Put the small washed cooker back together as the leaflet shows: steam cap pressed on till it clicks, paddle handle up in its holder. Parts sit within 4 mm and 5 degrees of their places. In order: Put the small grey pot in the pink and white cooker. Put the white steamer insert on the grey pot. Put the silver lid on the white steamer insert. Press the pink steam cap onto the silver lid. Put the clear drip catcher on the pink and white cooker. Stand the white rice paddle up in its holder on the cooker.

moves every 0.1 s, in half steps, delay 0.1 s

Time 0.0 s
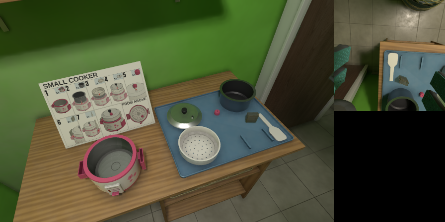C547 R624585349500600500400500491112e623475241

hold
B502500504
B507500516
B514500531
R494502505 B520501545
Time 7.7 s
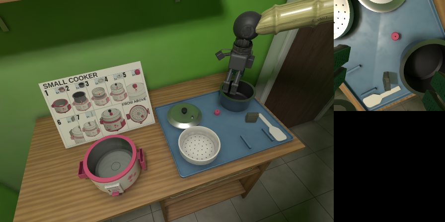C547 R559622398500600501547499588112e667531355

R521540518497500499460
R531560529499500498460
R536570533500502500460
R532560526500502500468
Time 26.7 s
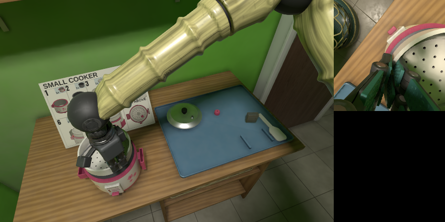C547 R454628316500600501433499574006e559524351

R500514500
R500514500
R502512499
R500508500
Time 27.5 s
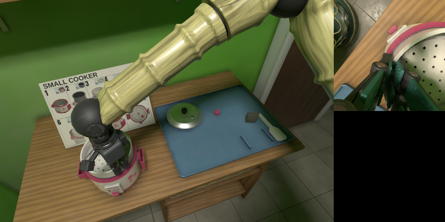C547 R454632316501600502433499574006e558526352

hold
R500500500
hold
hold
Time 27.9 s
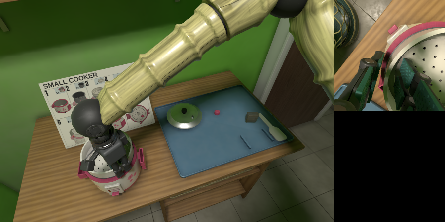C547 R454632316501600502433499574028e558526352

hold
R500492500
R500484500
R500470500
R502458504500502500524
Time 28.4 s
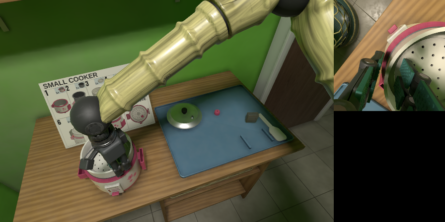C547 R454629316501600502433499574028e559525352

R512456519500506500500
R526462536500508500500
R540468558500512500500
R548476574499516498500
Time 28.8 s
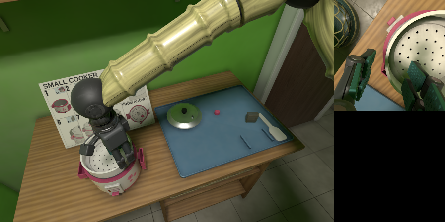C547 R459620324500600502437499578052e568522354

R551482580499518498500e566492522
R551488580500518500500e567492519
R552496577500518500500
R551506575500518500500
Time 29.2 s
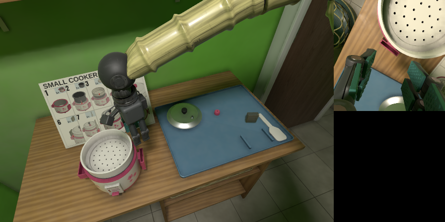C547 R471618341501600501449500586052e583521359

R548518574502516499500
R547526572502516499500
R545534569500516500500
R544540567500518500500
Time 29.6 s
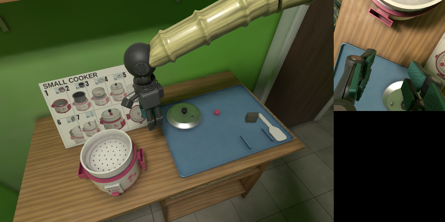C547 R481623358501600501460500592052e594525364

R544544567500518500500
R544544567500516500500
R544542567500516500500
R545542569502516499500e532518513
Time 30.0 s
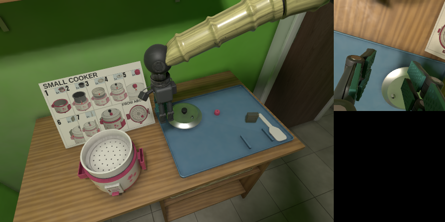C547 R491633373500600500472500596052e603530369

R545544569502516499500e529518512
R544542567500516500500
R544542567500518500500
R545544569500518500500
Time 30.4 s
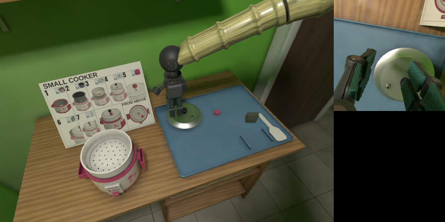C547 R501642388500600500485500599052e610536372

R542540564502516499500
R539536557502514499500
R529528542500510500500
R516516526500506500500
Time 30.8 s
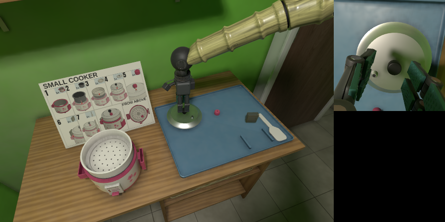C547 R509650400500600499495501600052e615541375

R506506512
hold
hold
hold
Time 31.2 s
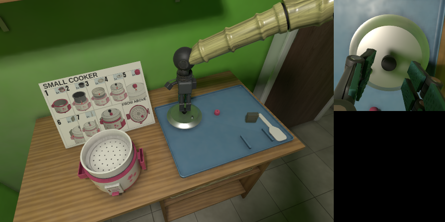C547 R510651402501600500496500600052e615542376

hold
R499512498501500502500
R499524498
R499532498
R499532498
